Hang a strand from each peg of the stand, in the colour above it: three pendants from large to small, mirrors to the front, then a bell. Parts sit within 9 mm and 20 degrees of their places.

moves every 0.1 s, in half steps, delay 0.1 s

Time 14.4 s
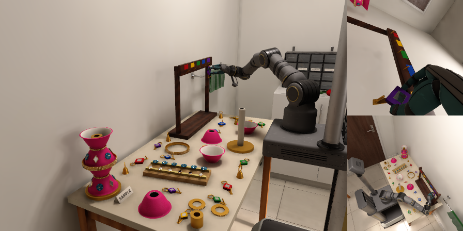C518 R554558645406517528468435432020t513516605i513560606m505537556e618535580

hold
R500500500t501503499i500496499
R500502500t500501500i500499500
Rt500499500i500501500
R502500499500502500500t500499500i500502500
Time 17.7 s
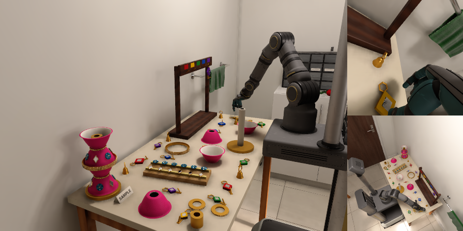C518 R595622639498600502463497593030t513510605i513568606m505537562e623517567

R501542494
R502532496
R502522499t500503500i500498500
R500514500t500505500i500495500
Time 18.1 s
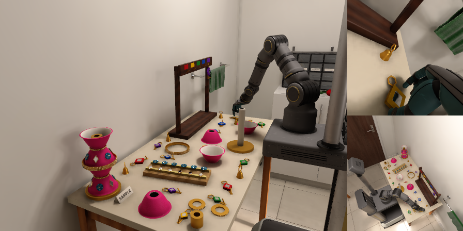C518 R595629638500600503463497593030t513510605i513568606m505537562e618520569

hold
Ri500495500
Ri500494500
Rt501505500i500494500
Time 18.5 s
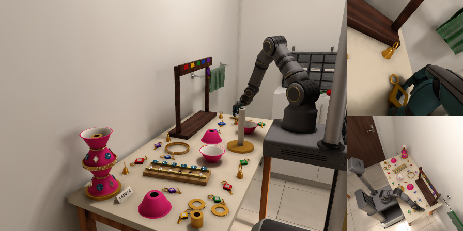C518 R595629638500600502463498593026t512511605i513564606m505537562e618520569

Ri500493500
Ri500493500
Rt501506500i500493500
Rt501504500i500496499
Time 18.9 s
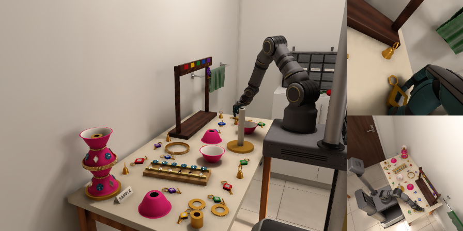C518 R595629638500600502463498593023t512511605i513557606m505537562e618520569

Rt501508499i501493498m500500499
R500492500505502504500t501513498i501489496m500500497
R498474497510504510500
R486450488518506521500t501515498i502488497m500500497
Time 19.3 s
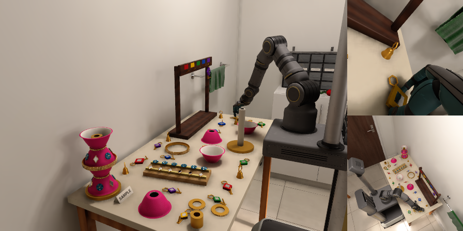C518 R595629638499600504464496593021t512512605i513555605m505537561e618520569

R470432477525506534500m500500497
R443420460530506543500t501514498
R418414451529506548500m500500497
R401414444527506550500
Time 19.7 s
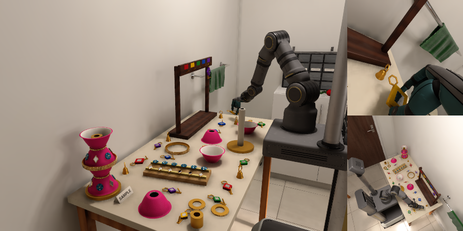C518 R586615633475595521471472592021t512513605i513555606m505537557e617513559

R394416445524504552500
R391418444524504552500i501487496m500500498
R392418446522502553500
R394416445521502554500
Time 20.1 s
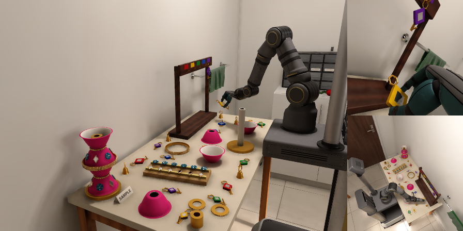C518 R568601625451581534484454587021t512513605i513555606m505537555e616510552

R396414445521502554500m500501498
R401410442520502557500
R409408438522502556500
R420404433522502556500
